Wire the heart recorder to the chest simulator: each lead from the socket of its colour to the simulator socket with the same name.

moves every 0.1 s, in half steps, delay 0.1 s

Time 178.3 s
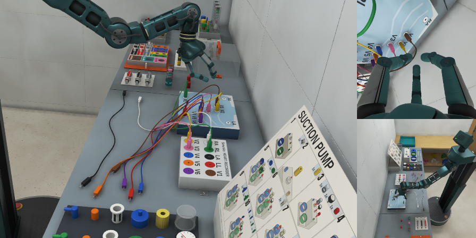C528 R541632585565575492576436511022t500481652i517510652m483510652e456597575

R500460500e500460500
R500460500e500460500
R500458500e500460500
R500458500e500460500
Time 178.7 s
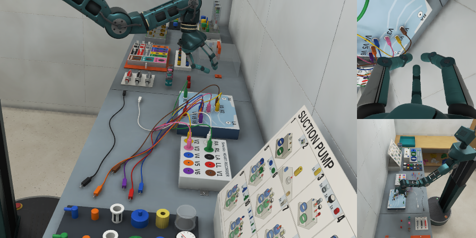C528 R541624585565575492576436511022t500481652i517510652m483510652e456588575

R500460500e500460500
R500460500e500460500
R500462500e500460500
R500462500e500460500
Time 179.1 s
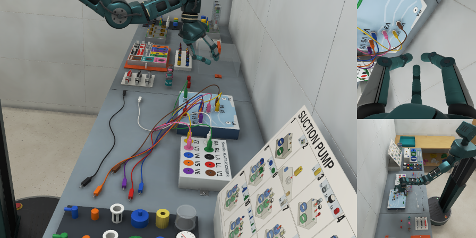C528 R541615585565575492576436511022t500481652i517510652m483510652e456580575

R500460500e500460500
R500460500e500460500
R500464500e498462500
R500474500e496464499
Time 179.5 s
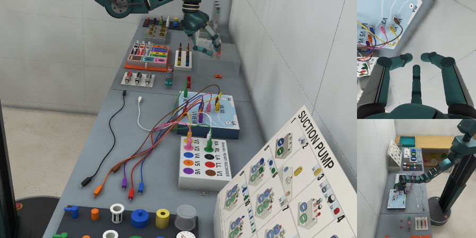C528 R541607585565575492576436511022t500481652i517510652m483510652e456571575

R500486500e498478498
hold
hold
R500498500
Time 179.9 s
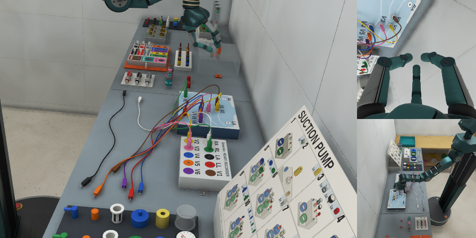C528 R541604585565575492576436511022t500481652i517510652m483510652e456566575

hold
hold
R490504502501500496500
R479510506505496491500
R467518509508492487500
